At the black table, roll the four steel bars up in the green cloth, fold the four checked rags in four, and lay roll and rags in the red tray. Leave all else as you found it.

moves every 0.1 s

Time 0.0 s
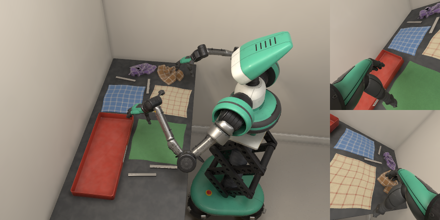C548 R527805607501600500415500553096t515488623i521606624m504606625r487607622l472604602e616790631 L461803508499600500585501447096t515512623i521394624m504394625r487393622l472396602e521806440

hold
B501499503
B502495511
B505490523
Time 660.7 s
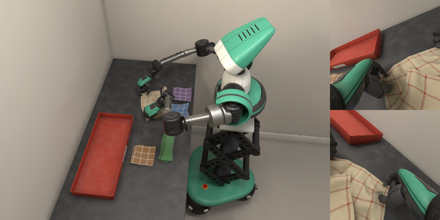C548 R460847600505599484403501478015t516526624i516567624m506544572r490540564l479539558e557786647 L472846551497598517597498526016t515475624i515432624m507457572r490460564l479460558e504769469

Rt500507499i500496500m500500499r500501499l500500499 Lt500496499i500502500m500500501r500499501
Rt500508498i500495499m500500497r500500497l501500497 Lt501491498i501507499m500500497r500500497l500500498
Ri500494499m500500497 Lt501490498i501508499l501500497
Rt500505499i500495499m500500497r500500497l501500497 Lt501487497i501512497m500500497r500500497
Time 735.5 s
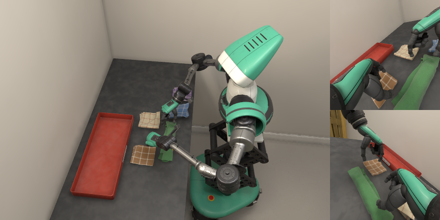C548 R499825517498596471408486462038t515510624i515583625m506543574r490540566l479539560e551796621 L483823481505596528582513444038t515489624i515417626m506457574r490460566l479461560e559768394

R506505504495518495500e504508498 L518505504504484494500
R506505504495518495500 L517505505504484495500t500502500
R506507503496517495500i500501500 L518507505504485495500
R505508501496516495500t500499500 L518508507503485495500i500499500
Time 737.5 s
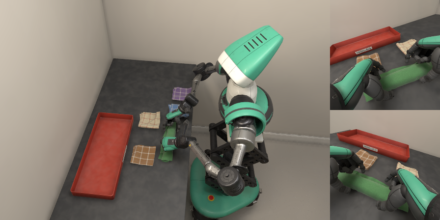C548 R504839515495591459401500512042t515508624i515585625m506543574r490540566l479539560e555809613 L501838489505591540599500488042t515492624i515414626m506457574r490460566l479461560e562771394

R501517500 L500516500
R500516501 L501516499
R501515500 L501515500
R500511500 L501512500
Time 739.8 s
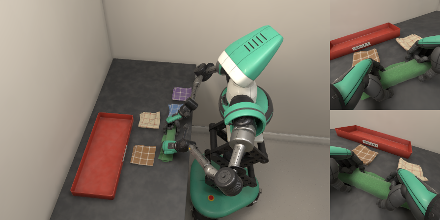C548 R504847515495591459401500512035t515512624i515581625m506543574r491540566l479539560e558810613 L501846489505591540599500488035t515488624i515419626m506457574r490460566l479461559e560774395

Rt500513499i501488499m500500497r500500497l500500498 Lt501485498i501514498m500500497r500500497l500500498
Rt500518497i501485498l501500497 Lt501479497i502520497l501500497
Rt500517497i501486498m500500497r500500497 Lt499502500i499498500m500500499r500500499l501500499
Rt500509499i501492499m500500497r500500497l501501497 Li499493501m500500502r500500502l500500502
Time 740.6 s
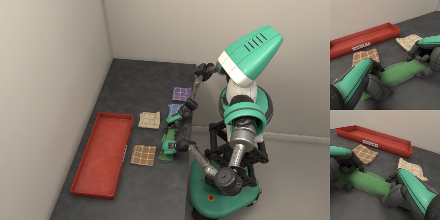C548 R504847515495591459401500512018t516524624i515571625m506543567r490540559l479540554e558810613 L501846489505591541599500488027t515483624i515424625m506457574r490460566l479461559e560774395

Rt500497500i500501500m500500505r500501504l500500503 Lt501484498i501515498m500500497r500500497l500500498
Rt500495500i500503500m500500506r500500504l500499503 Lt501481496i502518496m500500497l501500497
Rm500500502 Lt500489498i501511498m500500497r500500497
Rt499496500m500500502r500500502l500500502 Lt500499500i500502500m500500497r500500497l501499497
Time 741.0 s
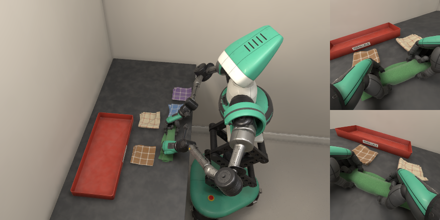C548 R504847515495591459401500512023t516520624i515573625m506543572r490540563l479539557e558810613 L501846489505591540599500488017t515475624i515429625m506457570r490460562l479461556e560774395

Rt499500500i499500500m500500502r500501503l500500503 Lm500500497r500500497
Rt500508499i501493499m500500501r500501501l500500501 Lt500498500i500504500m500500497r500499498
Rt500515497i501486497m500500497r500501498l501501498 Lt500498500i500503500m500500499l500499500
Rt501519496i502482496r500500497 Li500502500m500500501r500499500
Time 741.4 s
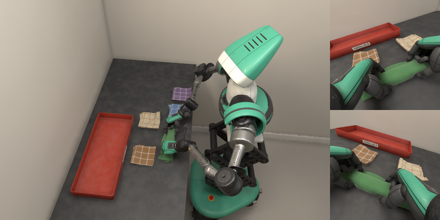C548 R504847515495591459401500512018t516524623i515570625m506543572r490541564l479540557e558810613 L501846489505591541599500488018t515476624i515429626m506457567r490459560l479460554e560774395

Rt502522494i503478493m500500497r500500497l501501497 Lt500495499i500505499r500500501l500500501
Rt502524494i503476493m500500497r500500497
Rt502529490i504471489m500500497r500500497l500500498 Lt500492499i501508499m500499500r500500499
Rt503533488i505468488m500500497r500500497l500500498 Lt501488497i502513497m500499498l500499498
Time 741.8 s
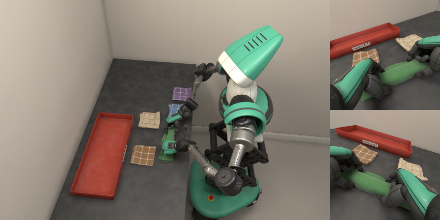C548 R504847515495591459401500512017t516525624i515570625m506543568r490541560l479540555e558810613 L501846489505591540599500488018t515476624i515429626m506456568r490459560l479460555e560774395

Rm500500497l500500498 Lt501485496i502516496m500500497r500499497
Rt503532488m500500497r500501497l500501498 Lt501484496i502517496m500500497l500499498
Rt503535487i506467487m500500497l500501498 Lm500500497r499499498l500499498
Rt503532489i506469489m500501498 Lm500499498r499499498
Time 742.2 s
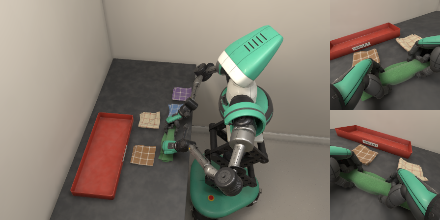C548 R504847515495591459401500512017t516525624i514569625m506544564r491541557l478541552e558810613 L501846489505591540599500488018t515475624i515430625m506456564r490458557l478458552e560774395

Rt503535487i506466487r499501499l500501499
Rm500502499 Lm500499499l500500499
Ri506467487m500501499r499501499 Lr500499499
Rt502533488i505468488r500501499
Rt502535487i505467487
Rt503536486i506465486
hold
Rt503537486
hold
Ri507464485
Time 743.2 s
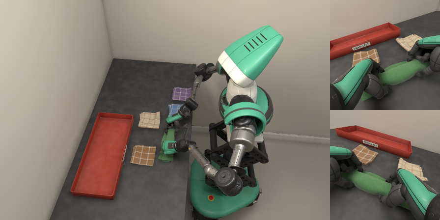C548 R504847515495591459401500512017t516525624i514569625m506545562r490543556l478542551e558810613 L501846489505591540599500488018t515475624i515430625m506455563r490457556l478458551e560774395

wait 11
R500499500 L500498500
R500497500 L500496500
R500493500t503534487i506467487 L500492500t501483496
R500488500t503529490i505471490 L500488500t502480495i503520494
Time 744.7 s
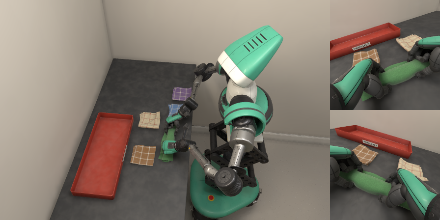C548 R504846515495591460401500512018t515525625i514569625m506545562r490543556l478542551e557810613 L501845489505591541599500488018t515475624i515430625m506455563r490457556l478458551e561774395

R500483500t504533488i506469488 L499484500t503476493i504524493
R499481500t504537486i506465486 L498482500t503472491i504527491
R496478501t504538485i507464485 L496478500t503469489i504530489
R493477501e490491499 L493477500t504465487i505533487
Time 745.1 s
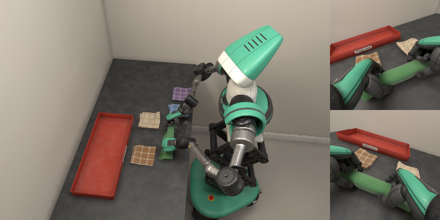C548 R503840515495591459401500512018t515524625i515569625m506545562r490543556l478542551e556809613 L500838489505591541599500488018t514476624i514430625m506455563r490457556l478458551e562772394

R490476501e488490499 L490477500t504464486i506535486
R488476502e488490498 L488477500t504463486
R488476501e489491497 L487476501
R487476501 L487476501t504463485i504535485
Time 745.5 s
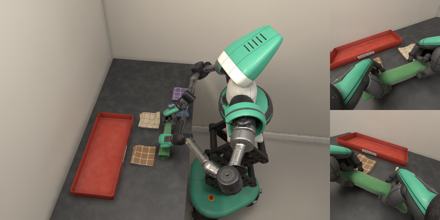C548 R498831515495591459401500512018t515524625i514569625m506545562r490543556l478542551e551805612 L495830489505591540599500488017t515475625i518431626m506455563r490457556l478458551e561770394

R487476501t504538485 L488476502i503535485
R488476502 L488477501t505463485
R489478502 L489478501i505536485
R490481501 L491481500
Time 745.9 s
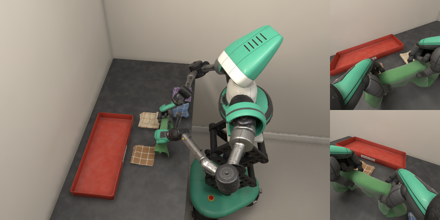C548 R493822516495591459401500512018t515524625i514569625m506545562r490543556l478542551e547802611 L490821490505591540599500488016t514475625i517432626m506455563r490457556l478458551e558768395

R493486501 L493486500
R496490501 L496490500t505462485
hold
R500497500 L500497500i504536484
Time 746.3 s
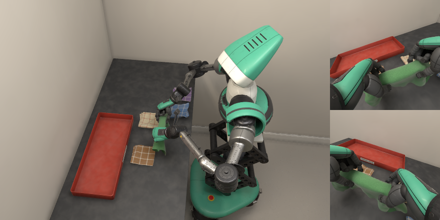C548 R491819516495591459401500512018t515524625i514569625m506545562r490543556l478542551e546801610 L488817490505591540599500488016t514475625i517432626m506455563r490457556l478458551e557767395

hold
hold
hold
hold
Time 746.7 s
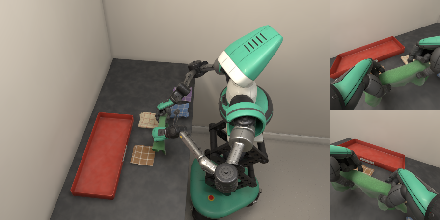C548 R491819516495591459401500512018t515524625i514569625m506545562r490543556l478542551e545801610 L488817490505591540599500488016t514475625i517432626m506455563r490457556l478458551e557767395

hold
L502498500
hold
L502498500
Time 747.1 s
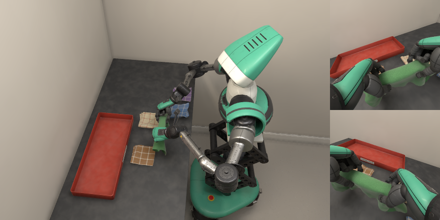C548 R491819516495591459401500512018t514524625i514569625m506545562r490543556l478542551e545801610 L488817490504591540599500488016t514475625i516432626m506455563r490457556l478458551e557767395

L502498500500501499500
hold
hold
hold
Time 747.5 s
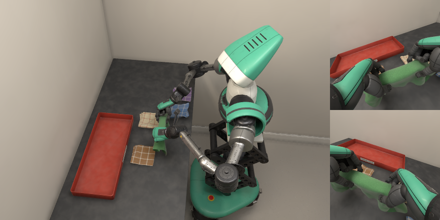C548 R491819516495591459401500512018t514524625i514569625m506545562r490543556l478542551e545801610 L489817490505591540599500488016t514475625i516432626m506455563r490457556l478458551e557767395

hold
hold
hold
hold
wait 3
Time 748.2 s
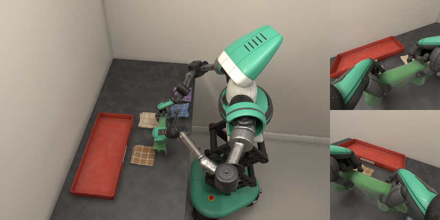C548 R491819516495591459401500512018t514524625i514569625m506545562r490543556l478542551e545801610 L489817490505591540599500488016t514475625i516432626m506455563r490457556l478458551e557767395

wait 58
B501500499
B503500499
L500499500 B505501498
B507501497
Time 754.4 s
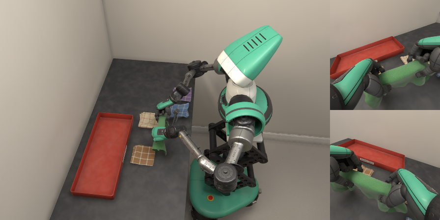C548 R490818516495591459401500513018t514524625i514569625m506545562r490543556l478542551e545801610 L487817490505591540599500487016t514475625i516432626m506455563r490457556l478458551e556767395

B508501496
B509501496
B509501496
B510501496
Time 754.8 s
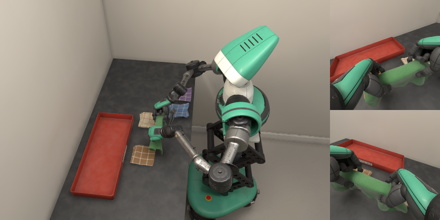C548 R486819517495591459401500514018t514524625i514569625m506545562r490543556l478542551e542801610 L483817491506591540599500486016t514475625i516432626m506455563r490457556l478458551e551767396

B511501496
B512501495
B511501495
B511501495
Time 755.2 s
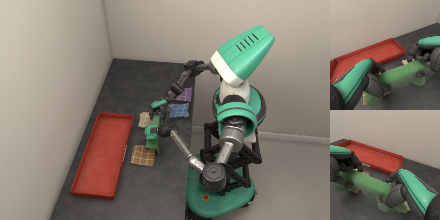C548 R481819519494591459401500515018t514524625i514569625m506545562r490543556l478542551e539801611 L478817493507591540599500485016t514475625i516432626m506455563r490457556l478458551e545767396

B510501496
B509501496
B507501497
B507501497
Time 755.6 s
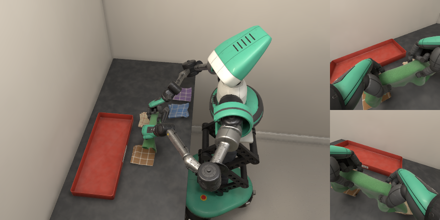C548 R478819520494591459401500516018t514524625i514569625m506545562r490543556l478542551e537801611 L475817494507591540599500484016t514475625i516432626m506455563r490457556l478458551e540767397

B505500498
B504500498
hold
B502501499
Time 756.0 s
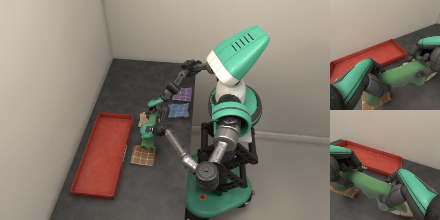C548 R477819521494591459401500516018t514524625i514569625m506545562r490543556l478542551e535801612 L473817494507591540599500483016t514475625i516432626m506455563r490457556l478458551e538767397

B503501499
B504500498
hold
hold
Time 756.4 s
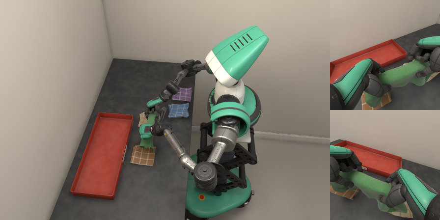C548 R475819521493591460401500517018t514524625i514569625m506545562r490543556l478542551e535801612 L472818495507591540599499483016t514475625i516432626m506455563r490457556l478458551e537767397

hold
hold
hold
hold
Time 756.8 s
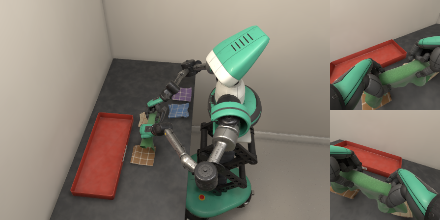C548 R476818521493591460401500517018t514524625i514569625m506545562r490543556l478542551e535801612 L472817495507591540599500483016t514475625i516432626m506455563r490457556l478458551e537767397

hold
hold
hold
hold
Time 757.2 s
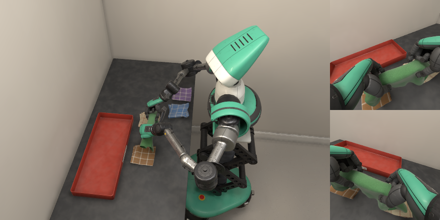C548 R476819521493591460401500517018t514524625i514569625m506545562r490543556l478542551e535801612 L472817495507591540599500483016t514475625i516432626m506455563r490457556l478458551e537767397

hold
hold
hold
hold
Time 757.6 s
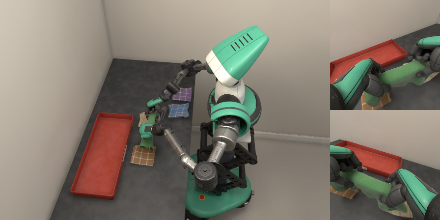C548 R476819521493591460401500517018t514524625i514569625m506545562r490543556l478542551e535801612 L472817495507591540599500483016t514475625i516432626m506455563r490457556l478458551e537767397

hold
hold
hold
hold
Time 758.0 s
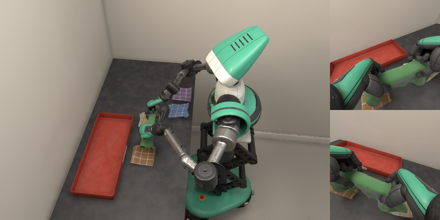C548 R476819521493591460401500517018t514524625i514569625m506545562r490543556l478542551e535801612 L472817495507591540599500483016t514475625i516432626m506455563r490457556l478458551e537767397

hold
hold
hold
hold
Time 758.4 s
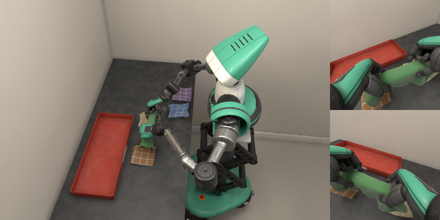C548 R476819521493591460401500517018t514524625i514569625m506545562r490543556l478542551e535801612 L472817495507591540599500483016t514475625i516432626m506455563r490457556l478458551e537767397

hold
hold
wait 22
R497497500500500501500 L497497500500500501500
R492495500500499502500 L492495499
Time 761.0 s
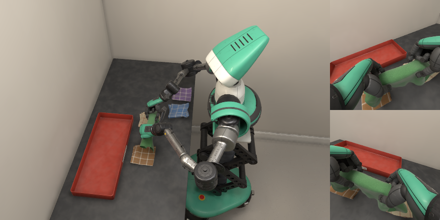C548 R475819521493591460401500517018t514524625i514569625m506545562r490543556l478542551e534801612 L472817495507591540599500483016t514475625i516432626m506455563r490457556l478458551e536767397

R483492499500499503500 L484492499500499503500
R475489499501498505500 L477490498501499505500
R468487499501498506500 L471488498501498506500
R465487498501498507500 L467487498501498507500
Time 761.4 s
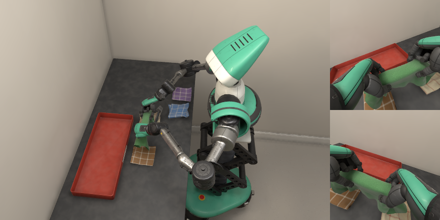C548 R468816521490591460401495515018t514524625i514569625m506545562r490543556l478542551e532799610 L465815494502591541599505484016t514475625i516432626m506455563r490457556l478458551e534767399

R463487498501498507500 L465488498501498507500
R462489499501498507500e488491491 L464490498501498507500
R461492500501499507500e489491491 L463492499501499506500
R461495500500500506500e490493489 L462494500501499506500
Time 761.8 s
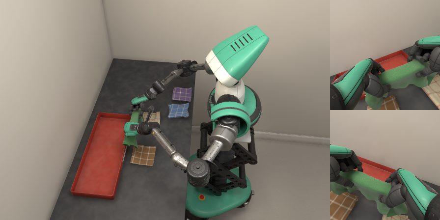C548 R450812520482591462402486512018t514524625i514569625m506545562r490543556l478542551e527796606 L448811494492590542598514487016t514475625i516432626m506455563r490457556l478458551e528768402

R461496500500500506500i507464485e490495487 L461497500501500505500
R461497500500500506500e489495486 L461499500500500505500
R461498500500500505500e489494485 L461499500500500505500
R461499501500500505500e490493484 L461499501500500505500
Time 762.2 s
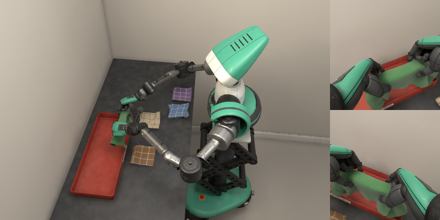C548 R434812520476589462403479512018t514524625i514569625m506545562r490543556l478542551e522794600 L432810494486589543597521488016t514475625i516432626m506455563r490457556l478458551e521770408

R463499502500500505500t505539484 L463501502501500505500
R464502503501500505500 L465502503501500505500
R465503503500500504500 L466504503501500504500e482503520
R466504504500500504500 L466505504500500504500e482502522
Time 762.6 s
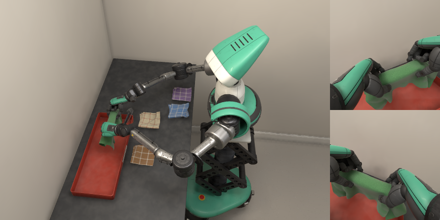C548 R418813521472588463404474511018t514524625i514568625m506545562r490543556l478542551e519791593 L416812494482588544596526488016t514475625i516432626m506455563r490457556l478458551e514771416

R468505504500501504500 L467506505500500504500e482503524
R469506504500501504500 L469507505500500503500i505535485e484504524
R474509503500500503500 L474510503500500503500e485506523
R479513503 L479513503e488507521
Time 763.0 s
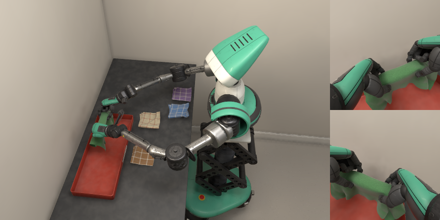C548 R407816522469587463405471512018t513524625i514569625m506545562r490543556l478542551e515789585 L405815496479587544595529488016t513475625i515432625m506455563r490457556l478458551e507773425

R484515503500500502500 L485517501t506462485e492508517
R490518502 L490518501t505463486i506534486e493509515
R496519501500500500500 L496520500500500499500e497509510
R502519500500500498500 L501519500500500498500i506533486e498507506
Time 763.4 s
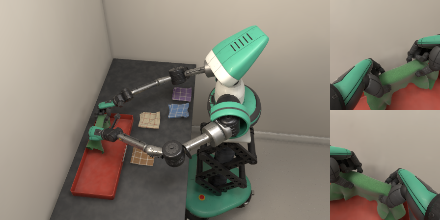C548 R400825523468587463405470511018t514524625i514568625m506545562r490543556l478542551e515788579 L398824497478587544595530488017t514475625i516432626m506455563r490457556l478458551e505776431

R508517499500501496500 L508517499499500496500t505464486
R513516499500501495500 L513516499499500495500
R516513499499500494500 L517513498499500494500t505464486i506533487
R519513499499500493500i507464484 L519513498499500493500
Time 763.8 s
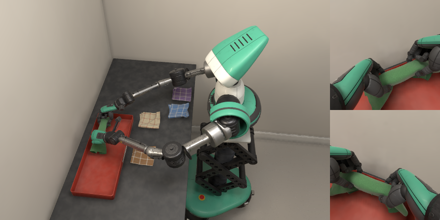C548 R404833523474589462404477512018t513524625i514569625m506545562r490543556l478542551e516792579 L402831496484589543596524488017t513475625i515432625m506455563r490457556l478458551e505778430

R519511498499500492500 L520511497499500492500
R520511498499500492500 L520511497499500491500i506532487
R520511498499500491500 L520510497499500491500t505465487
R521510498499500491500 L521510497499500491500
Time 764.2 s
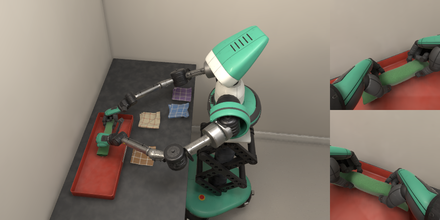C548 R412838522484591461402488512018t513524625i514569625m506545562r490543556l478542551e517795582 L410837495494591542598512488017t513475625i515432625m506455563r490457556l478458551e507778427

R520509498499500491500e503502507 L521509497498500491500i506531488
R520508499499499491500e502501507 L521508497498500490500t505466488
R519506499499499491500e502501505 L519506497499500490500
R518506499499500491500e502502504 L518506498499500490500
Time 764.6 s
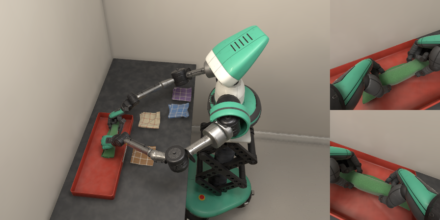C548 R420842521495591460401500512018t513524625i514569625m506545562r490543556l478542551e519796584 L418841494505591540599499488017t513475625i514432625m506455563r490457556l478458551e509778425

R517505499499500491500 L517505498499500491500
R516504499499500492500 L516503498499500492500
R515502499499500494500 L515502498499501494500
R513501499500500496500 L513503498499501496500i506530489
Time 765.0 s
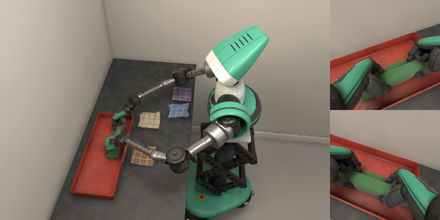C548 R427845520505591458401511512018t513524625i514569625m506545562r490543556l478542551e520797586 L424843494515591539599489488017t513475625i514432625m506455563r490457556l478458551e509778424

R509500499500500497500 L510503498499500497500
R506500500 L507503498
hold
hold
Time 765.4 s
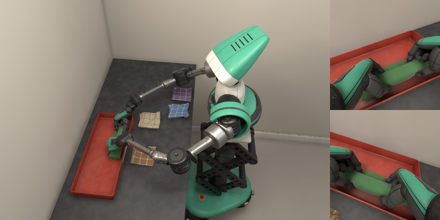C548 R430845520507591458402513513018t513524625i514569625m506545562r490543556l478542551e520798587 L427843493517591539598487488017t514475625i515432625m506455563r490457556l478458551e510778422

hold
hold
Li505531488
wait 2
Ri507464485 Lt504465487i504532487
hold
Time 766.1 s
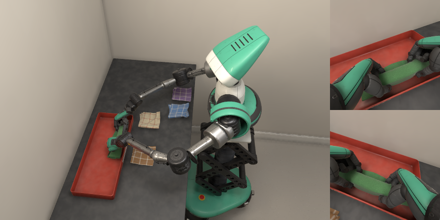C548 R430845520507591458402513513018t513524625i515568625m506545562r490543556l478542551e520798587 L427843493517591539598487488017t514475625i517432626m506455563r490457556l478458551e510778422

Lt504464486
Lt504463485i503534485
L501501501500501499500t504462485i503535485
hold
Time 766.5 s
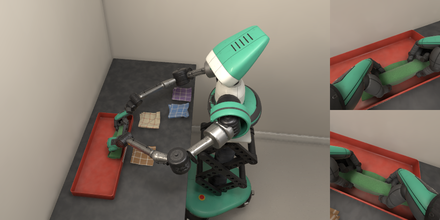C548 R430845520507591458402513513018t513524625i515568625m506545562r490543556l478542551e520798587 L427843493517591539598487488017t514475625i516433625m506455563r490457556l478458551e510778422

hold
Rt506539485 Lt505463485i506533486
Lt505463486i506533487
Lt505464486i506532487
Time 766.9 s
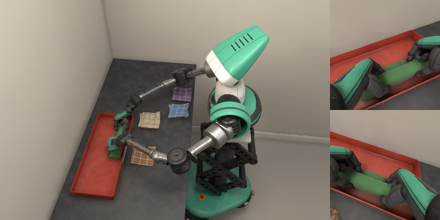C548 R430845520507591458402513513018t513523625i515568625m506545562r490543556l478542551e520798587 L427843493517590539598487488017t513475625i515433625m506455563r490457556l478458551e510778422

Ri507465485 Lt505464487
Lt505465487i506531488
Rt505539485i506466486
hold
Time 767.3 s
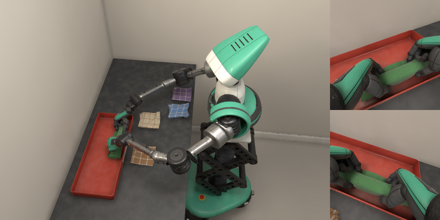C548 R430845520507591458402513513018t513524625i515568625m506545562r490543556l478542551e520798587 L427843493517590539598487487017t513475625i515433625m506455563r490457556l478458551e510778422

hold
Ri505465485
Ri505464485
Lt505466487
hold
Rt506539485
Ri506465485
Rt505536487i505467487 Lt504467488i505529489
Rt505534488i505469488 Lt504469489i505527490
Rt504530491i504473491 Lt504470490i505527491
R500498499t503525493i502478493 Lt502477493i502520494m500501503r500502502l501501502
R500499499t503523494i502480494 Lt501491498i500507499m500502507r500501503l501501503
